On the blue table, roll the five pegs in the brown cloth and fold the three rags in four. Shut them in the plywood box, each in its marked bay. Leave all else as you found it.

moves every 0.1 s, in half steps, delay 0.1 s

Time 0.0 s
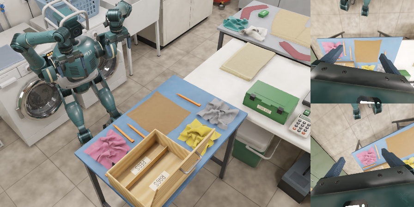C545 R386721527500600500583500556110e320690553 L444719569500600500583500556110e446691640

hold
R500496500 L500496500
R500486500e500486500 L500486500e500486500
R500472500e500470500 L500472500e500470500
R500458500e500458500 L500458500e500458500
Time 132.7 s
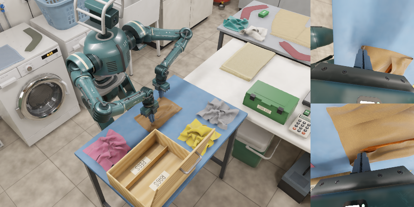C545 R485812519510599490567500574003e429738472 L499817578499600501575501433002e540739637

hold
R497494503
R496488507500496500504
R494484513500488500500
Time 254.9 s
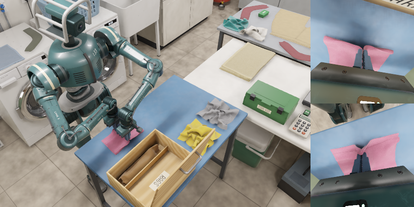C545 R433811503505600495568501573004e388756444 L451811488495600504432500426004e492729543

R501430496502496501500e515468486 L505430498
R501428496502494501500 L505426498501496498500
R502430494500492500500 L507428498500492500500e511452506
R503436491499488502500 L508434496500488500500e510456508
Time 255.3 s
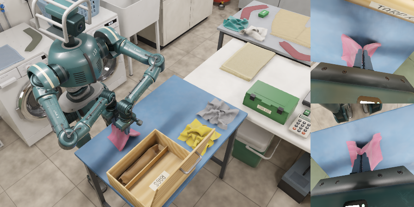C545 R433796502505600496565500576004e391750441 L451796487495600504435500424004e495722544

R508444484499482502500 L513444498500482500500
R512454479500476500500 L516452497500476500500
R513460475500470500500 L520458498500472500500
R511464474500468500500 L520464498502470501500
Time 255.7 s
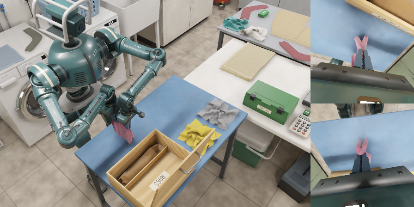C545 R435785499505600496554500584003e393743439 L454785487494600503447500415004e497715546

R512464472500468500500 L520466496500468500500
R514464471500468500500 L522464497500466500500
R514464471500468500500 L522464499500466500500
R513466473500466500500 L522464497500468500500
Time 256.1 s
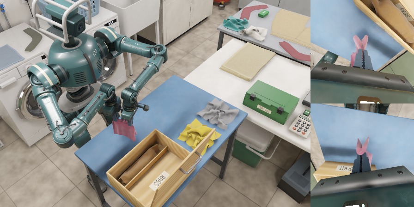C545 R438778493506600498533500594003e391737435 L459777486494600502468500405004e498711549

R512466472500466500500 L520466498500468500500
R512464470500468500500 L520464496500468500500
R514464471499468497500 L522464497500468500500e504476512
R514468471498468499500 L522468497500468500500e504478512
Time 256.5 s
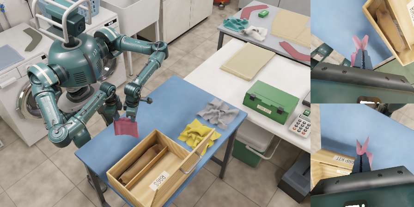C545 R440770487506600500510500599003e389731432 L463770486494600500491500400004e500708552

R519472469496466499500 L523472493498468499500e503484510
R527480465496468499500 L523480489496468499500e503488510
R533486460493468496500 L527484484492468497500e503488510
R538488458491468495500 L527488482491468497500
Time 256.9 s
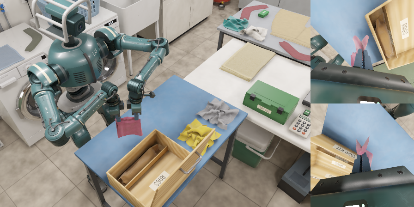C545 R445765480507600499487502599003e388726430 L468765484495600497514497401004e500704554

R538490458491470495500 L527490482491470497500
R540490459491470495500 L528490480491470495500
R538490458489468494500 L528490480491468495500
R537490460489468494500 L525490481491468497500
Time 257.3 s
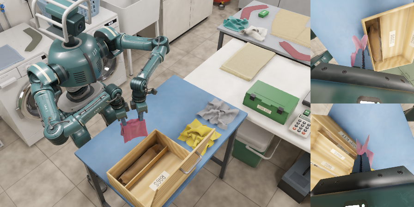C545 R453763472511599495466509594003e388723430 L474762480500599489535490407004e501702556

R540488459489468494500 L527490482491468497500
R540490459491468495500 L528488480491470495500
R538490458491468495500 L527490482491470495500
R538490458491468495500e501482498 L527490482491470497500
